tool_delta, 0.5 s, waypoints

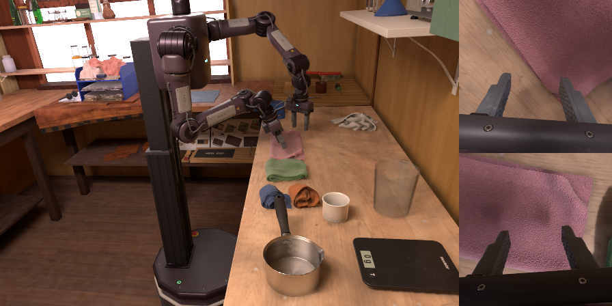R 181 581 1339, 37 93 5, 15 0 -99, 60. L 285 565 1479, -1 100 -1, -67 0 74, 56. Base. Camera 1514, -3 42 91, 100 7 0

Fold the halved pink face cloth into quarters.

R484442500491498523500 L539478512499502568502 B500500500
